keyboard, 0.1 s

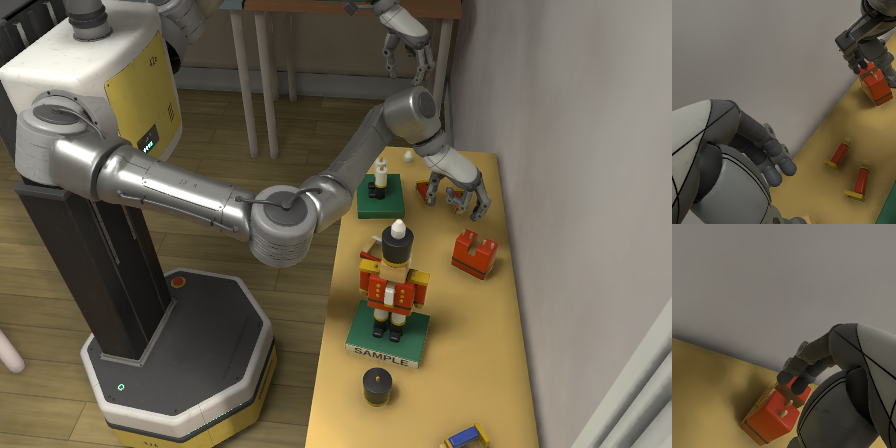R 236 766 841, -1 100 1, 89 1 -45, 75, tips 11 6 134, 26 97 136, 7 97 135, -11 43 71. L 150 626 1117, 1 100 -2, -88 2 48, 37, tips 14 -24 134, 25 -77 135, 7 -77 135, -11 -43 71. Base. Camera 899, -1 70 72, 100 1 0

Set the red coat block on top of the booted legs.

R> d12 f1 s13 e3 z18 thumb -1 -3 0 index 0 2 0 middle 0 3 0
